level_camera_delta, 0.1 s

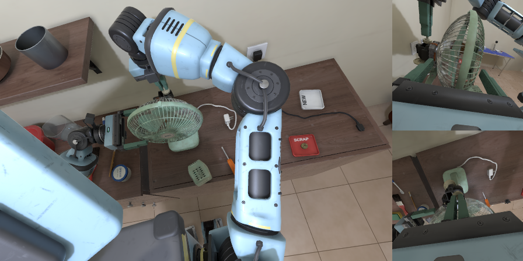R -193 457 364, 0 100 3, 99 -1 14, 5. L -274 507 244, 98 7 16, 16 2 -99, 110. Base. Camera 786, -16 91 39, 98 18 0

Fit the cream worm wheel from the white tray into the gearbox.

R500502500500500500499 L500500500 B500500500
